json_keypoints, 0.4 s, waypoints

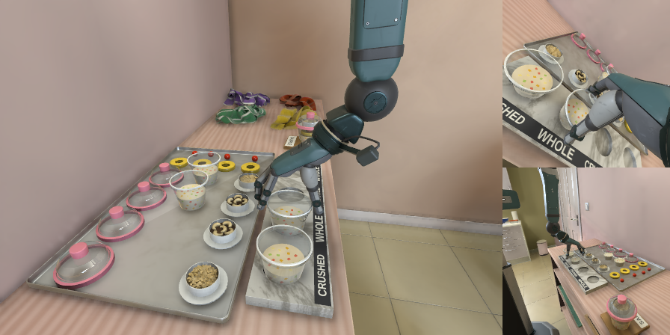R 258 405 71, 0 0 -100, 47 88 0, 96, tips 15 -8 124, 21 103 125, 4 103 126. Base. Camera -125 596 375, 85 -25 -46, -30 -95 -2
{"arm": {"points": [258.4, 404.6, 190.9, 231.2, 353.5, 70.9, 285.7, 455.8, 71.0], "thumb": [15.2, -7.8, 124.3], "index": [21.1, 103.1, 125.1], "middle": [3.6, 103.3, 125.6]}, "base": [0.0, 0.0, 0.000]}

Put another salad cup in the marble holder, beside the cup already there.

{"arm": {"points": [258.6, 405.2, 199.9, 231.4, 354.2, 79.8, 285.8, 456.4, 79.9], "thumb": [15.2, -9.4, 123.7], "index": [21.1, 104.1, 125.1], "middle": [3.7, 104.0, 125.5]}}
